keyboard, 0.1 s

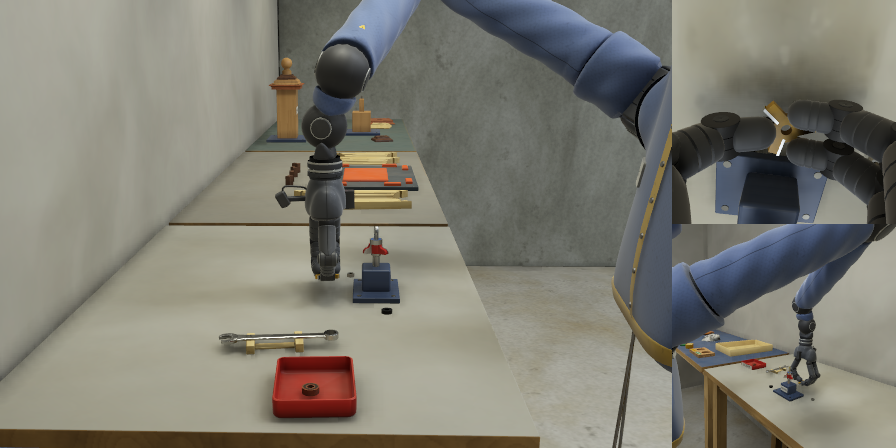R -19 409 1312, 1 100 1, -6 -1 100, 7, tips 0 -17 158, 15 12 159, -15 13 160. Base. Camera 440, 0 23 97, 100 1 0

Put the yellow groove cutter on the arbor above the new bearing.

> d8 r24 e2 x7
